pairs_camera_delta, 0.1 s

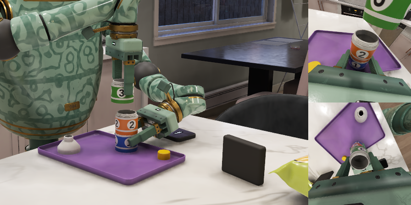R -76 -37 1237, -3 97 23, -47 -22 86, 53. L -67 87 1259, -78 45 -44, -56 -20 80, 53. Camera 421, 2 -97 -24

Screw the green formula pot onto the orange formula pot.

R: position x=+8 y=+12 z=+0 rotation rx=+0.5 ry=-21.9 rz=-5.4 grip=-13 | L: position x=+0 y=+1 z=+1 rotation rx=+0.0 ry=+0.3 rz=-0.1 grip=-13
